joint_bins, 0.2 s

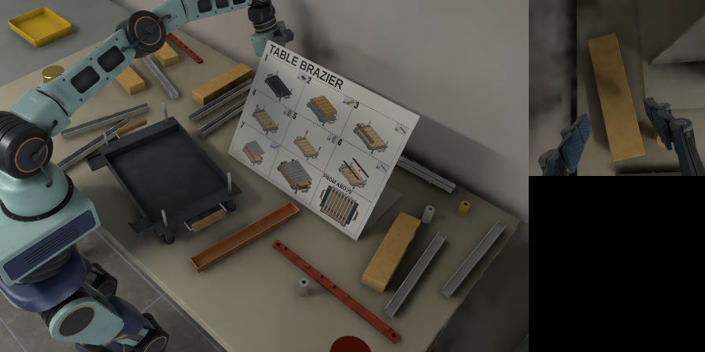R joints -11 75 -37 28 15 76 77, 754 -74 90, 8 -37 -93, -98 -20 0, 76. Torso joints 415. Base. Camera -159 -837 963, 51 47 -72, 68 -73 1

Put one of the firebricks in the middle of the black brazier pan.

129 126 130 134 130 123 127 119 128 128 128 128
